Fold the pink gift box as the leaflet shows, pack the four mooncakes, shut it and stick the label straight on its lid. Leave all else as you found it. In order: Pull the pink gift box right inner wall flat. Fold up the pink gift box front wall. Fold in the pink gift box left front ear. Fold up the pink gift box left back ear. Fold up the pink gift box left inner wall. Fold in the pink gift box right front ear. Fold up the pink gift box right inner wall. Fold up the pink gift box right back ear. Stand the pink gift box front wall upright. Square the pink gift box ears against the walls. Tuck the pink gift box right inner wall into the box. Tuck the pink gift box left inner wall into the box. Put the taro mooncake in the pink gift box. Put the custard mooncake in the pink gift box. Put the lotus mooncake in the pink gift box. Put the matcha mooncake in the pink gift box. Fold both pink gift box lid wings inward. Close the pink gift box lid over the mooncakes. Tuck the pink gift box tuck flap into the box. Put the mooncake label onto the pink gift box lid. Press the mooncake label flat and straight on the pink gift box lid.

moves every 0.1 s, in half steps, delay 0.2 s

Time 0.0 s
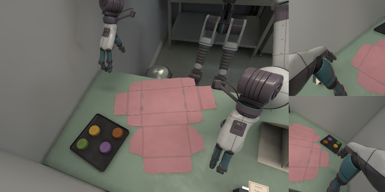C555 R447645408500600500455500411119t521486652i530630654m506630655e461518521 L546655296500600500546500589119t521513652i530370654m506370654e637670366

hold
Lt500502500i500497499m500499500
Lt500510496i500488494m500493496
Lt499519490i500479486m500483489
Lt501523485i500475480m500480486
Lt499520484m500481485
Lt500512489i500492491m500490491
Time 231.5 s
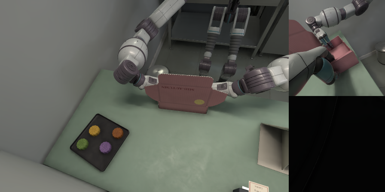C555 R499685374510600499598490485003t522546652i530570654m506569654e484659479 L555687362486599503597514479008t522451649i529423654m506422654e691655390

Lt500514502i501494500
Li501499500m500499500
L499498498499500498500t500505501m500501501
L496478500498492489500
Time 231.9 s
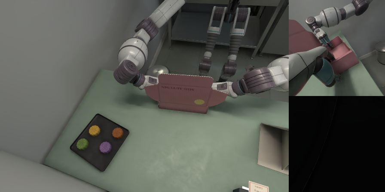C555 R499685374510600499598490485003t522546652i530570654m506569654e484659479 L555687362486599503597514479031t522465652i530413654m506414654e691655390

Rt503525490 L489458502498484480500
L486444504497480476500
L485446506498478473500
L482448509499474471500
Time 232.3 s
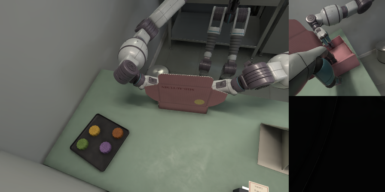C555 R499685374510600499598490485003t522546652i530570654m506569654e484659479 L555682362493600501599507484034t521470653i530415654m506414655e689650388

L475454508498472466500
L466474509501472467500e422434486
L460496510501478471500
L471506506500486481500
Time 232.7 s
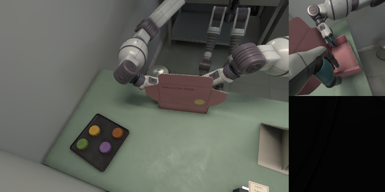C555 R499685374510600499598490485003t522546652i530570654m506569653e484659479 L552671364514599501599486502034t521470653i530415654m506415655e679637384

hold
hold
hold
hold
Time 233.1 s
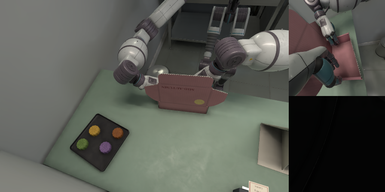C555 R499685374510599499598490486003t522546652i530570654m506569654e484659479 L547671366528596504595472513034t521470653i530415654m506415655e668630383

L496510498502500492500
L496516498504498484500
L493518497504496479500
L493518497502496480500
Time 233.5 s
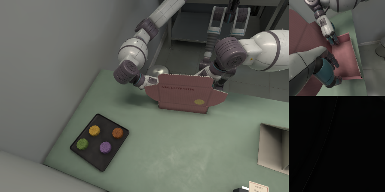C555 R499685374510600499598490485003t522546652i530570654m506569654e484659479 L548671366529595504595470513034t521470653i530415654m506415655e667630383

L496520498501498486500
L499520498
L499520498
L499526498
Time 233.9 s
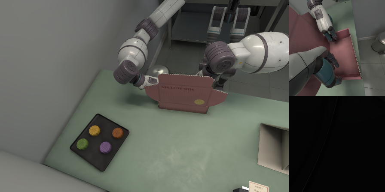C555 R499685374510599499598490485003t522546652i530570654m506569654e484659479 L547674366541591507590458515034t521470653i530415654m506415655e659628384

L501530497t500499500
L502534499t500497500
L503534498
Lt501494500
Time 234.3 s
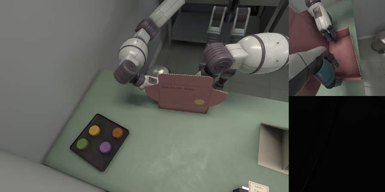C555 R499685374510599499598490485003t522546652i530570654m506569654e484659479 L547675366542590507589457515038t521473653i530415654m506415655e658628384

Lt502492500
Lt503491500
hold
Lt503490500
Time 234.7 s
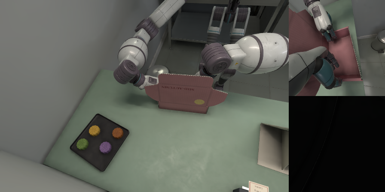C555 R499685374510599499598490485003t522546652i530570654m506569654e484659479 L546676366544590506589456515039t520475653i530415654m506415655e657628385

Lt504489500
L507524496t504489500
L507514496t504488499
L504506495t504488499
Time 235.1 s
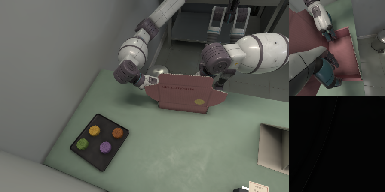C555 R499685374510599499598490485003t522546652i530570654m506569654e484659479 L547676366544590506588456515039t520474654i530415654m506415655e657628385

L502498496501500506500e517498497
L502486499498500513500e532496495
L502474499498502520500
L502468499497504523500t500501500
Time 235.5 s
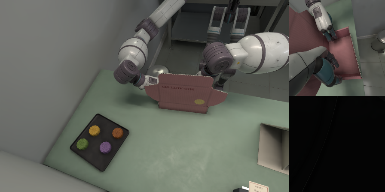C555 R499685374510600499598490485003t522546652i530570654m506569654e484659479 L548674366543590507589457515032t523467654i530415654m506415655e658628384

L502468499497506523500t498507500
L500482500t498508500
Lt498505500
hold
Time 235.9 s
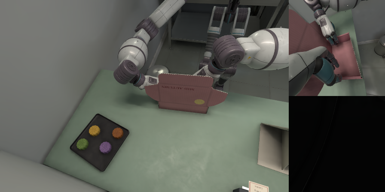C555 R499685374510599499598490485003t522546652i530570654m506569654e484659479 L547669366531595504594468514028t524463653i530415654m506415655e666628383

Rt502524491
hold
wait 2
L498504497
hold
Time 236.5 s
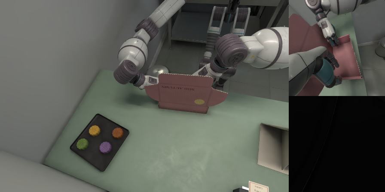C555 R499685374510599499598490485003t522546652i530570654m506569654e484659479 L547667366528596503595472513034t522469653i530415654m506415655e668629383

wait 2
R499512498 L513474513t500504500i500496500m500496499
R499510498 L531444528501500502500t500507500i500493500m500493499
R499506498 L550432533499496505500t500510500i500490500m500490500
R501502497 L561444531497492511500t500511500i500490500m500490500e580482497
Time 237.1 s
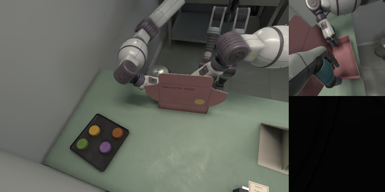C555 R499685374510599499598490486003t522546652i530570654m506569654e484659479 L549664368528596503595472513038t521471653i530412654m506412654e668628383

R506502487500502500500 L576454529496488516500t500511500i500489500m500489500
R512504474500506500500 L588460527496484521500t500508500
R518504468500508500500 L597468526495482524500
R520504467500508500500 L597472526494480525500
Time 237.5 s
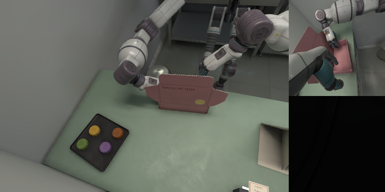C555 R499685372510599499598490485003t522546653i530570654m506569654e484659478 L562652374518598502596482520065t521484653i530399654m506399654e685625382

R518504468500508500500 L593474526494480525500
R518504468500508500500 L591472527495482524500
R517504469500508500500 L593472526494482522500e629504549
R517504469500508500500 L587476525494484522500e621498554
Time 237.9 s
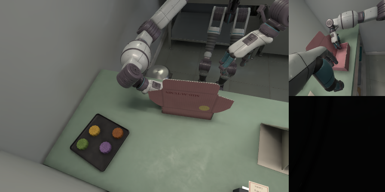C555 R503684366510599499597490479003t522546653i530569654m506569654e487658474 L581646380500600498594501534070t521487653i530397654m506397654e712628388

R518504468500508500500 L554486517497490514500
R518504468498508501500 L519496505
R516506467498508501500
R512506469500506500500e510492485
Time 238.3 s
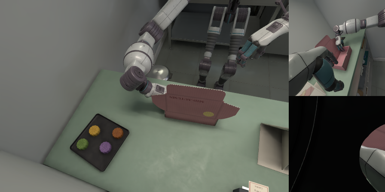C555 R507684359510599498596490474004t522546653i530569654m506570654e490658469 L596641384487599493590515542070t521487653i530397654m506397654e735629397

R511504479
R505504492500502500500
hold
hold
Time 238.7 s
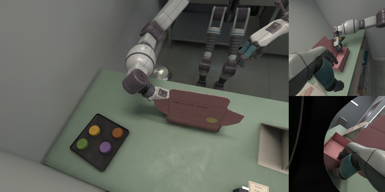C555 R509684354510599498595490471004t522546653i530569654m506570654e492656466 L595642383488599494590514542070t521487653i530397654m506397654e735629397

hold
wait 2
L500500500
L500498500
hold
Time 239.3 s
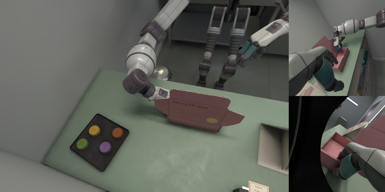C555 R510684354510599498595490471004t522546653i530569654m506570654e492657466 L595642383488599494590514542070t521487653i530397654m506397654e735629397

hold
L500502500
Rt502519493i500485494m500494497
Rt501506498i500495498m500498499
Rt500499500i499500500m500501500
Ri499501500
Rm500501500
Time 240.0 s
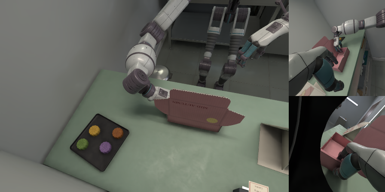C555 R510684354510599498595490471005t522545653i530570654m506570654e492657466 L595641384488599494590514542070t521487653i530397654m506397654e735629397

Rt500499500i500501500
Rt500497500i500503500m500503500
R500502500t500493500i500507500m500508500
Rt500490500i500511500m500511500
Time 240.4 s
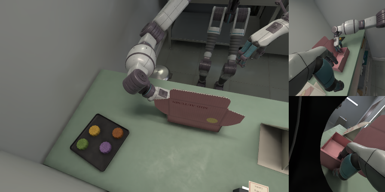C555 R510685354510599498595490471009t521543653i529572654m506572654e492657466 L595642384488599494590514542070t521487653i530397654m506397654e735629397

Rt500489500i500512500m500511500
Rt500490500i500510500m500510500
hold
hold
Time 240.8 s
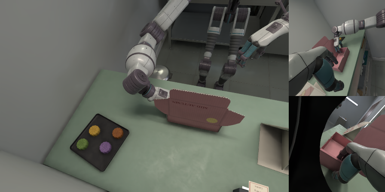C555 R510685354510599498595490471033t521532653i529585654m506585654e492657466 L595641384488599494590514542070t521487653i530397654m506397654e735629397

hold
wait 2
R500496500
R500472500
R500442500501502502500t500498500i500502500m500502500
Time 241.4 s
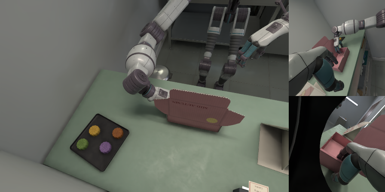C555 R510685354510599498595490471041t521527653i529589654m506589654e492657466 L595641384488599494590514542070t521487653i530397654m506397654e735629397

R502420508503516510500t500494500i500506500m500505500
R500416519506530518500t500491500i500509500m500508500
R487424540506544515500t500489500i500510500m500510500
R472436559502552508500t500489500i500511500m500511500
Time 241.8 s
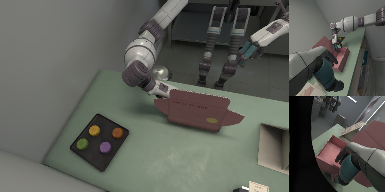C555 R510673355505600499593495463049t521524653i530593654m506593654e491653466 L595642383488599494590514542070t521487653i530397654m506397654e735629397

R457452572501558502500t500490500i500509500m500509500e435500606
R451462578500560500500
R450466576499560498500
R452470571499560498500
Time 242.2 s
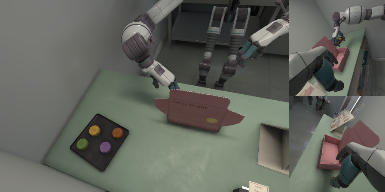C555 R503660368499600501573501431075t521510653i530606654m506606654e480652481 L595641384487599494590514542070t521487653i530397654m506397654e735629397

R447476564500560500500
R442484558500560500500
R436492552500560500500
R433496547500560500500
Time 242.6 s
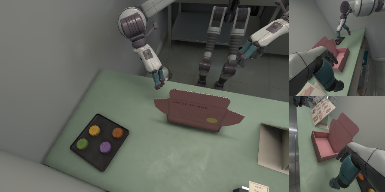C555 R492655382499600501536501407078t521509653i530607654m506607654e469650503 L595641384487599494590514542070t521487653i530397654m506397654e735628397

R432498543500560500500
R438500540501554502500
R462500525501534502500
R486500508
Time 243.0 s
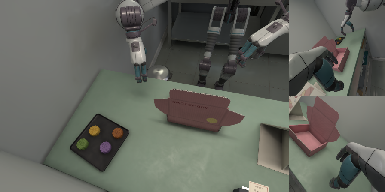C555 R479654392500600500494500400078t521509653i530607654m506607654e465647519 L595641384488599494590514542070t521487653i530397654m506397654e735628397

hold
hold
R500500500500500500500
hold
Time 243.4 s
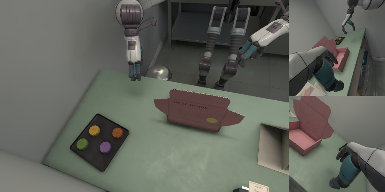C555 R475654394500600501484501401078t521509653i530607654m506607654e464645523 L595641384488599494590514542070t521487653i530397654m506397654e735628397

B504501500
B515502499
B530505499
B544507499
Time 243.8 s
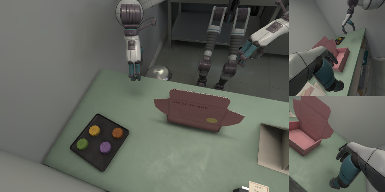C555 R475653394500600500483500401078t521509653i530607654m506607654e464645523 L595641383488599494590514542070t521487653i530397654m506397654e735628397

B554509499
B559509498
B557509498
B549508498
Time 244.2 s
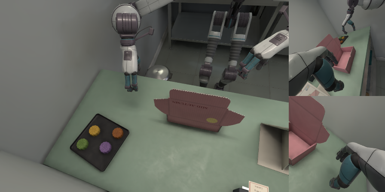C555 R471654375500600501483501401078t521509653i530607654m506607654e461645508 L591642364488599494590514541070t521487653i530397654m506397654e732628381

B537506499
B523503499
hold
hold
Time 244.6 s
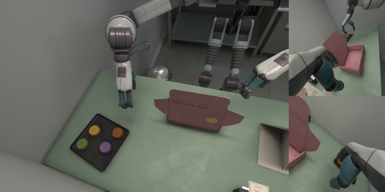C555 R467654356500600501483501402078t521509653i530607654m506607654e457645487 L586642344488599495590513541070t521487653i530397654m506397654e727628359

hold
hold
hold
hold
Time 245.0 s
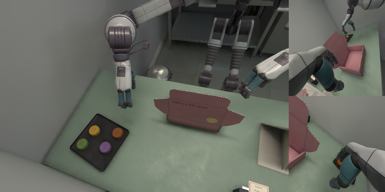C555 R466653357500600500483500402078t521509653i530607654m506607654e456645485 L586641345488599494590514541070t521487653i530397654m506397654e726628357

hold
hold
hold
hold
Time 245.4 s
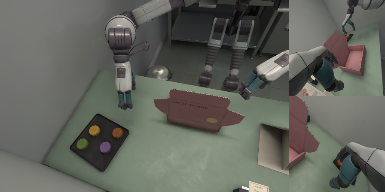C555 R466654356500600501483501402078t521509653i530607654m506607654e456645485 L586642344488599494590514541070t521487653i530397654m506397654e726628357

R466506460501498506500
R430510421501496513500
R414516398502494515500
R414520398502496515500
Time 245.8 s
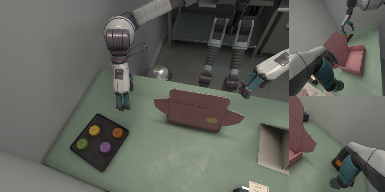C555 R462654352497600501483500401078t521509653i530607654m506607654e456646483 L586641345488599494590514541070t521487653i530397654m506397654e726628357

R418528405501496513500
R425538412498498513500
R431556418498498508500
R440564424e528502434
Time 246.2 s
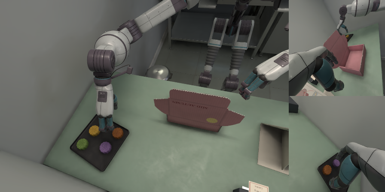C555 R444659331489599503487501401078t521509653i530607654m506607654e461646462 L586642344488599494590514541070t521487653i530397654m506397654e726628357

R461546451e518500461
R484518482e505500490
hold
R502500503
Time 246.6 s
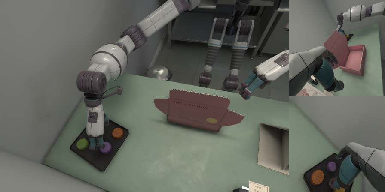C555 R433669318488599503487501401078t521509653i530607654m506607654e467646449 L586642344488599494590514541070t521487653i530397654m506397654e726628357

hold
hold
R501500497
hold
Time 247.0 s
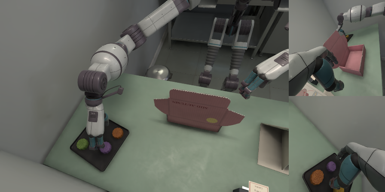C555 R434669319486599502487500401078t521509653i530607654m506607654e467647449 L586641345488599494590514541070t521487653i530397654m506397654e726628357

hold
R501498502
hold
hold
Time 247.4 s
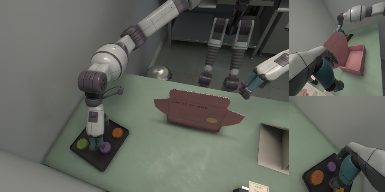C555 R434668318486599502487500401078t521509653i530607654m506607654e467647449 L586641344488599494590514541070t521487653i530397654m506397654e726628357

R496516486
R495530473
R495540465
R493540469
